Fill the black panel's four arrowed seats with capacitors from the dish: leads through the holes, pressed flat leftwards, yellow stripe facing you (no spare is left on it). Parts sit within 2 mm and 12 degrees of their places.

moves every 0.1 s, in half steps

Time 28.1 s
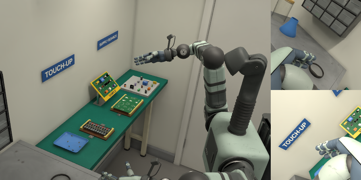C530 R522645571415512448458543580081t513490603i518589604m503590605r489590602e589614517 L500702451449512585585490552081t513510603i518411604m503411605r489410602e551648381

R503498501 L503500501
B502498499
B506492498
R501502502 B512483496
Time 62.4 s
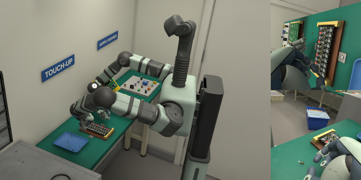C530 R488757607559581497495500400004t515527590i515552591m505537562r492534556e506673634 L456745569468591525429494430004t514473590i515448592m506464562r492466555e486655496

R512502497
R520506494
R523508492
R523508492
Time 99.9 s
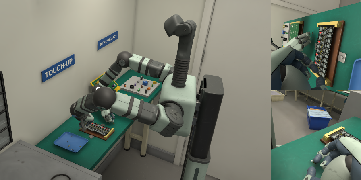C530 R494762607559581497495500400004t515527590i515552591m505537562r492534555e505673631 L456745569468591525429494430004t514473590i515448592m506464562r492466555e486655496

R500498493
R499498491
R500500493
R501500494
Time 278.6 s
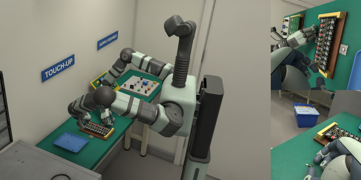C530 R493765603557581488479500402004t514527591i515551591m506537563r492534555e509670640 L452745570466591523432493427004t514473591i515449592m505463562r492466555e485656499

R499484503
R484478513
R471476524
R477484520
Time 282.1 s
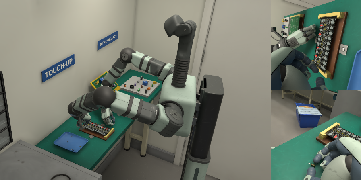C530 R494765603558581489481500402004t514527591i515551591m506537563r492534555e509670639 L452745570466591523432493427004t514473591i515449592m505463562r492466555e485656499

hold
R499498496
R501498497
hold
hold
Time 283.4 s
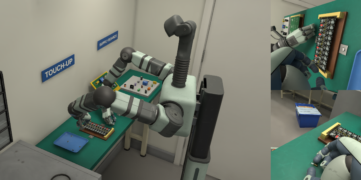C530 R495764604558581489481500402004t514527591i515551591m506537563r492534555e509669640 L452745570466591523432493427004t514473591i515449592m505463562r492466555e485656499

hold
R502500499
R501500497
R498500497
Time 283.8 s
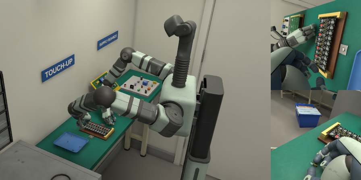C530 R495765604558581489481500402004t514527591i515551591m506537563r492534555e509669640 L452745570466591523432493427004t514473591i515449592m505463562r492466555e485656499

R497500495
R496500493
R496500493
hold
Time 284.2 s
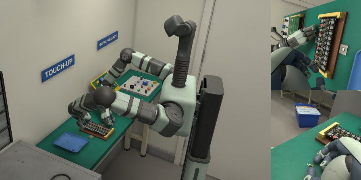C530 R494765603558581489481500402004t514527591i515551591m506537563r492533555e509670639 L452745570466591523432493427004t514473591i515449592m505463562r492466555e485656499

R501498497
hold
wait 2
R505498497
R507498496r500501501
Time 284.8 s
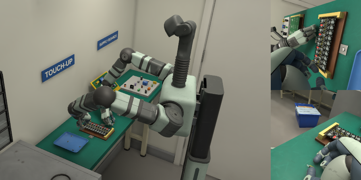C530 R494765603558581489481500402004t514527591i515551591m506537563r492534555e509670639 L452745570466591523432493427004t514473591i515449592m505463562r492466555e485656499

R507498496
R507498496
hold
R503498498r500499499
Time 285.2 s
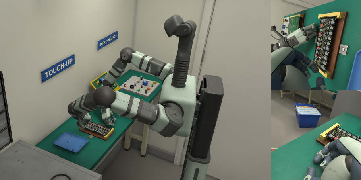C530 R495764602558581489481500402004t514527591i515551591m506537563r492534556e508669639 L452745570466591523432493427004t514473591i515449592m505463562r492466555e485656499

R502498496
hold
R502500496
hold
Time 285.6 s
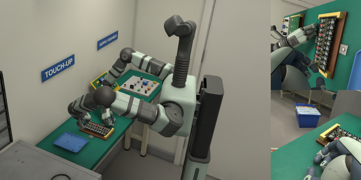C530 R495765602558581489481500402004t514527591i515551591m506537563r492533555e508669638 L452745570466591523432493427004t514473591i515449592m505463562r492466555e485656499

R500500500
R498500504
R497500507
R497500507
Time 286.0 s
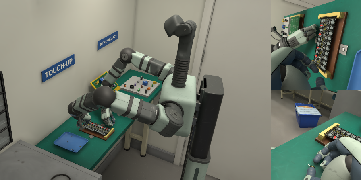C530 R494765603558581489481500402004t514527591i515551591m506537563r492533555e508670639 L452745570466591523432493427004t514473591i515449592m505463562r492466555e485656499

R498498504
hold
Rr500501501
hold
hold
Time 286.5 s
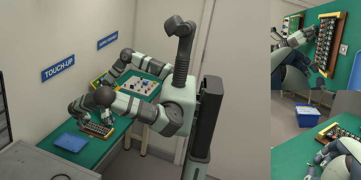C530 R494765603558581489481500402004t514527591i515551591m506537563r492534556e509670639 L452745570466591523432493427004t514473591i515449592m505463562r492466555e485656499

R504498499500502500500
R508498502500504500500
R511498502500506500500r500499499
R509498503
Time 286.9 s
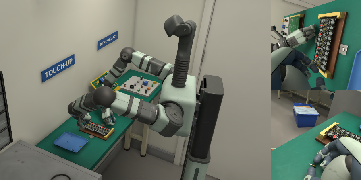C530 R495765603557581487477500403004t514527591i515551591m506537563r492534556e509669640 L452745570466591523432493427004t514473591i515449592m505463562r492466555e485656499

R507498503500502500500
R504498502
hold
R503500501
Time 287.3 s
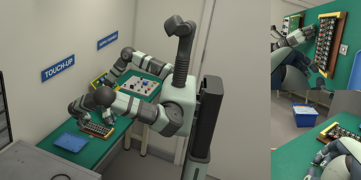C530 R495764604557581487477500403004t514527591i515551591m506537563r492533555e510669641 L452745570466591523432493427004t514473591i515449592m505463562r492466555e485656499

R503500501
hold
R499498498
R498498497
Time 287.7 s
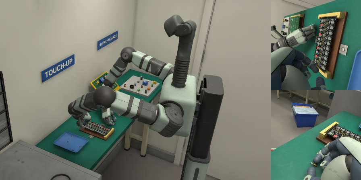C530 R495765604557581487477500403004t514527591i515551591m506537563r492533555e509669641 L452745570466591523432493427004t514473591i515449592m505463562r492466555e485656499

R497500495
R497500495
R497500495
R497500495
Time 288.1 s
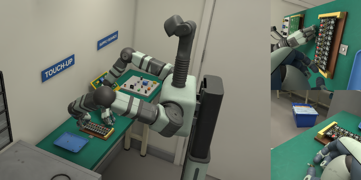C530 R494765603557581487477500403004t514527591i515551591m506537563r492533555e509670640 L452745570466591523432493427004t514473591i515449592m505463562r492466555e485656499

hold
Rr500501501
hold
hold
Rt500504499i500497500
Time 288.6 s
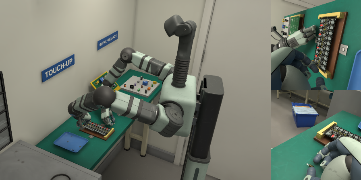C530 R494765603557581487477500403004t514527591i515551591m506537563r492534555e509670640 L452745570466591523432493427004t514473591i515449592m505463562r492466555e485656499

Rt500505499i500495500
Rt500505500
Ri500495500
Rt500502500i500495500
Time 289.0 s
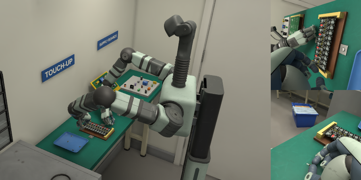C530 R494765603557581487477500403000t514532591i516546592m506537563r492534556e509670640 L452745570466591523432493427004t514473591i515449592m505463562r492466555e485656499

Rt500503500
Rt500499500i500499500
Rt501502498i501498498m500500499r500500499
Ri501497498m500500497r500500497
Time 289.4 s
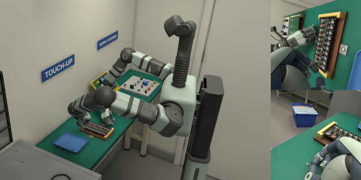C530 R494765603557581487477500403000t515532591i516544592m506537562r492534555e509670640 L452745570466591523432493427004t514473591i515449592m505463562r492466555e485656499

Rt501503498
Rt500503499m500500497
R503496498m500500497r500500498
R503492498
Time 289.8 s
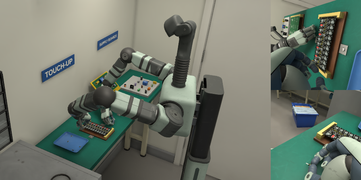C530 R494764603557581487477500403000t515532591i516544592m506537558r492534552e509670640 L452745570466591523432493427004t514473591i515449592m505463562r492466555e485656499

R502488499
R502482499
R502484499
hold
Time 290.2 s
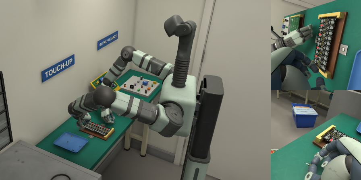C530 R493762603557581487477500403000t515532591i516544592m506537557r492534551e510667640 L452745570466591523432493427004t514473591i515449592m505463562r492466555e485656499

hold
R503498501
hold
R502502499
R502510499
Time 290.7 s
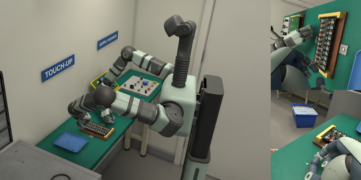C530 R494762603557581487477500403000t515532591i516544592m506537557r492534551e510667640 L452745570466591523432493427004t514473591i515449592m505463562r492466555e485656499

R502512499
R502510499
R502508499
hold
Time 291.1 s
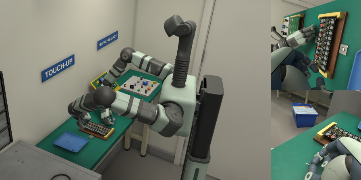C530 R494764603557581487477500403000t515532591i516544592m506537557r492534551e509670640 L452745570466591523432493427004t514473591i515449592m505463562r492466555e485656499

R503500498
hold
R502500499
hold
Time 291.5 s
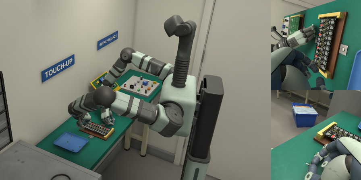C530 R494765603557581487477500403000t515532591i516544592m506537557r492534551e509670640 L452745570466591523432493427004t514473591i515449592m505463562r492466555e485656499

hold
Rt500501499i500498499
Rt499500500i500499500
Rt500499500i500501500
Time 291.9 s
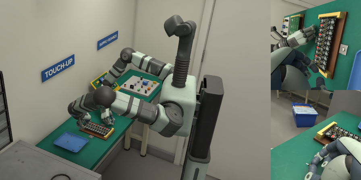C530 R494765603557581487477500403000t514532591i516544592m506537557r492534551e509670640 L452745570466591523432493427004t514473591i515449592m505463562r492466555e485656499

Rt500499500
Rt500498500i500502500
Rt500498500i500502500
Rt500495500i499506500
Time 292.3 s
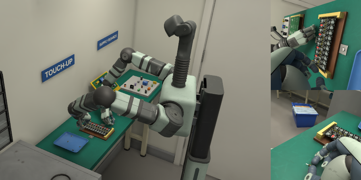C530 R494765603557581487477500403000t514530591i516547592m506537557r492534551e509670640 L452745570466591523432493427004t514473591i515449592m505463562r492466555e485656499

Rt500496500m500500502r500500502
Rt500498500m500500504r500500503
hold
Rm500500503r500500502
hold
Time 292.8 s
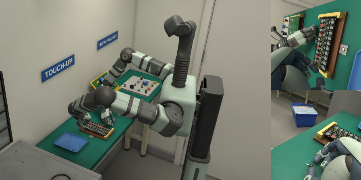C530 R494765603557581487477500403004t514527591i515551592m506536562r492534555e509670640 L452745570466591523432493427004t514473591i515449592m505463562r492466555e485656499

Rr500500502
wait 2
R502492499
R499484503
R486476514500502500500
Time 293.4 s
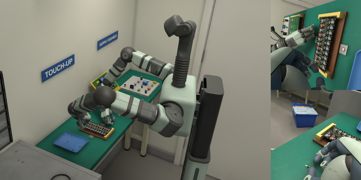C530 R493763604557581487477500403004t514527591i515551592m506536562r492534556e509669640 L452745570466591523432493427004t514473591i515449592m505463562r492466555e485656499

R472474526500506500500r500500499
R477482520
hold
R502498499
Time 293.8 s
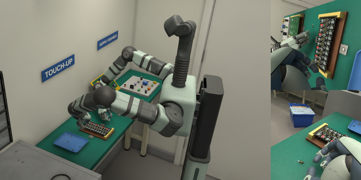C530 R489760607557581485474500403004t514527591i515551592m506536562r492534555e511669643 L452745571466591523432493427004t514473591i515449592m505463562r492466555e485656499

hold
hold
R511502495501498502500
R518506491501496502500
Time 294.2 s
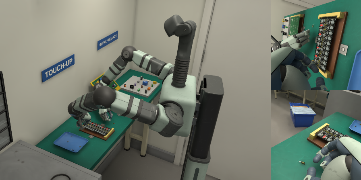C530 R490760606557581486475500403004t514527591i515551592m506536562r492534555e511668643 L452745570466591523432493427004t514473591i515449592m505463562r492466555e485656499

R520508487500496500500
R522508486500496500500
R523508487500494500500
R519508489
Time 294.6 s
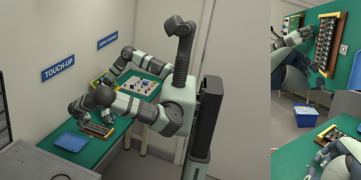C530 R494762604557581488479500402004t514527591i515551592m506536562r492534555e510667640 L452745570466591523432493427004t514473591i515449592m505463562r492466555e485656499

R514510493
R507510496
R502508499
R500506500
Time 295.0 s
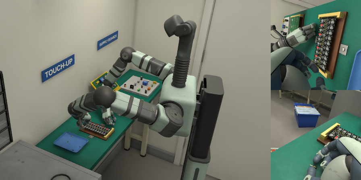C530 R495764603557581488479500402004t514527591i515551592m506536562r492534555e509668639 L452745570466591523432493427004t514473591i515449592m505463562r492466555e485656499

hold
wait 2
R503498501
R504496502
R505496504500502500500
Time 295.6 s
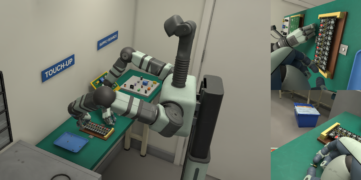C530 R495764604557581488479500402004t514527591i515551592m506536562r492534555e509669640 L452745570466591523432493427004t514473591i515449592m505463562r492466555e485656499

hold
R502500503
hold
R503498501
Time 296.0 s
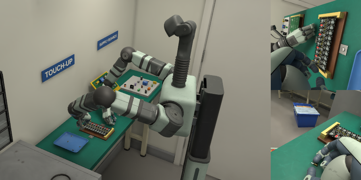C530 R496765604557581488478500402004t514527591i515551592m506536562r492534555e509669640 L452745570466591523432493427004t514473591i515449592m505463562r492466555e485656499

hold
R499498498
R498500497
R497500495
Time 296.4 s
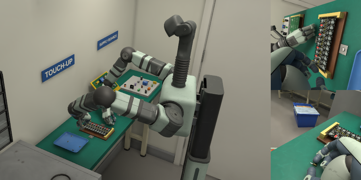C530 R495765604557581488478500402004t514527591i515551592m506536562r492534555e509669640 L452745570466591523432493427004t514473591i515449592m505463562r492466555e485656499

R497500495
R497500495
R497500495
hold
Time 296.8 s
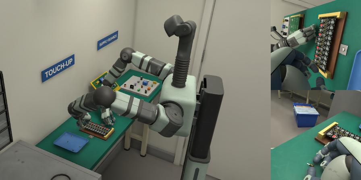C530 R494765603557581488478500402004t514527591i515551592m506536562r492534555e509670640 L452745570466591523432493427004t514473591i515449592m505463562r492466555e485656499

hold
hold
R506498501
R508498502
R508498502
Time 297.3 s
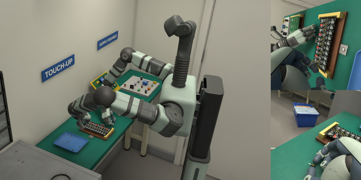C530 R495765604557581488478500402004t514527591i515551592m506536562r492534555e509669640 L452745570466591523432493427004t514473591i515449592m505463562r492466555e485656499

R508498502
R508498502
R507498503
R502498503
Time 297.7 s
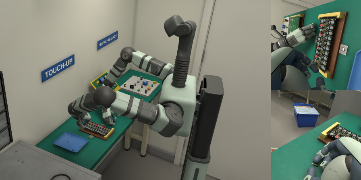C530 R496765604557581488478500402004t514527591i515551592m506536562r492534555e509669640 L452745570466591523432493427004t514473591i515449592m505463562r492466555e485656499

hold
hold
hold
R501498497
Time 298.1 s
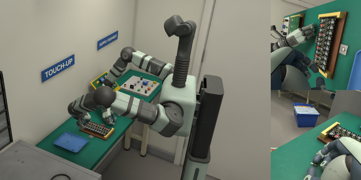C530 R495764604557581488478500402004t514527591i515551592m506536562r492534555e509669640 L452745570466591523432493427004t514473591i515449592m505463562r492466555e485656499

R498500497
R497500495
R497500495
R497500495
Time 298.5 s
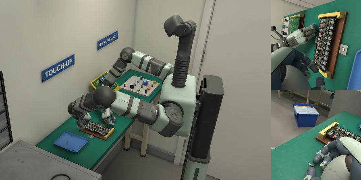C530 R494765604557581488478500402004t514527591i515551592m506536562r492534555e509669640 L452745570466591523432493427004t514473591i515449592m505463562r492466555e485656499

R497500495
hold
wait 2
Rt500503500i500496500
Rt500505500i500494500
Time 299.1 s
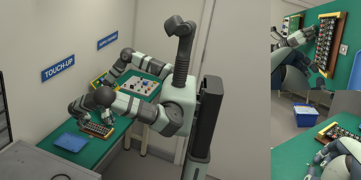C530 R494765603557581488478500402003t514528591i515551592m506536562r492534555e509670640 L452745570466591523432493427004t514473591i515449592m505463562r492466555e485656499

hold
Rt500504500i501494499
Rt500503500
Rt500503500
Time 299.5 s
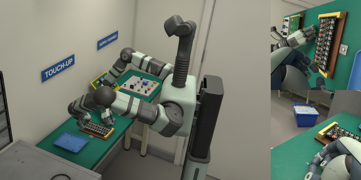C530 R494765603557581488478500402000t514532591i516544592m506536562r492534555e509670640 L452745570466591523432493427004t514473591i515449592m505463562r492466555e485656499

Rt500500499
Rt501502498i501497498m500500498r500500498
Rm500500497
Rt500503498i500496498r500500497
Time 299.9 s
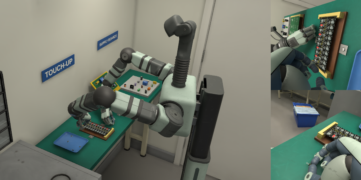C530 R494765603557581488478500402000t515532591i516544592m506537560r492534554e509670640 L452745570466591523432493427004t514473591i515449592m505463562r492466555e485656499

Rm500500497
R503496498i500497498r500500498
R503492498r500501498
R502488499r500501499
